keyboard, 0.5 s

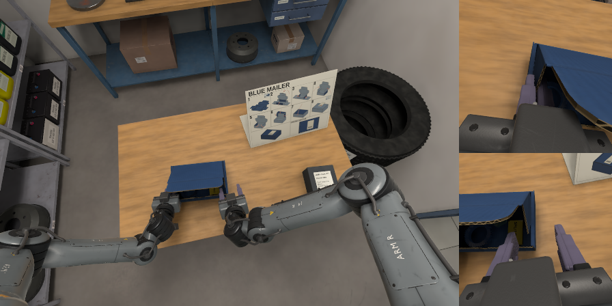R 2 821 163, -11 68 73, 97 -8 23, 57. L -242 873 184, -8 64 76, 99 -1 11, 6. Base. Camera 997, 0 93 36, 100 0 0

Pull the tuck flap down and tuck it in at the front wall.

R> a5 r90 w20 k9 q29 l20 z33 L> x6
